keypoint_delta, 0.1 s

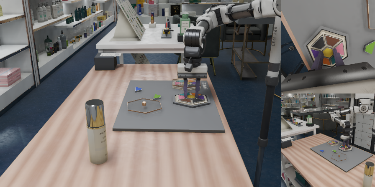R 191 443 1174, 0 100 0, -100 0 9, 32. Base. Camera 479, -1 35 94, 100 2 0

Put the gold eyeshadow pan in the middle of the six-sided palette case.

R500500500510500499490500501 B500500500
